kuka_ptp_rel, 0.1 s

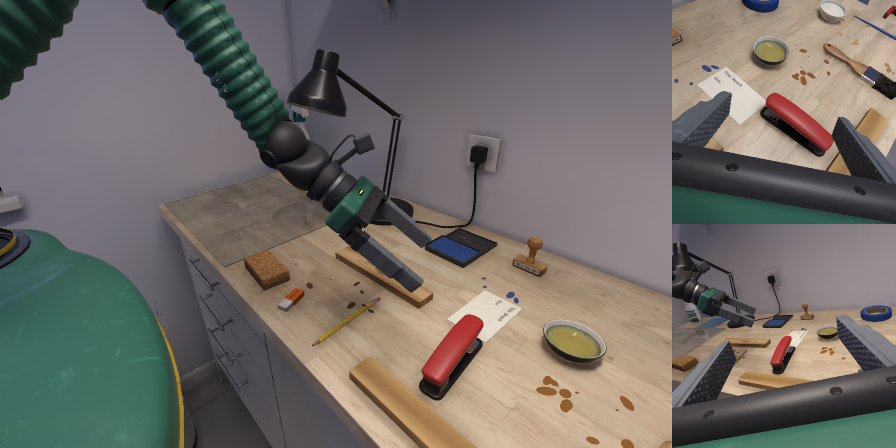R joints 93 46 -1 145 59 81 -10, 273 -301 244, 88 47 -7, 47 -88 0, 110. L joints 10 42 18 116 105 30 24, 555 -17 167, 42 -66 -63, -84 -54 0, 110. Torso joints 795. Camera 188 -300 463, 54 71 -46, 78 -63 -5

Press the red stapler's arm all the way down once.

END
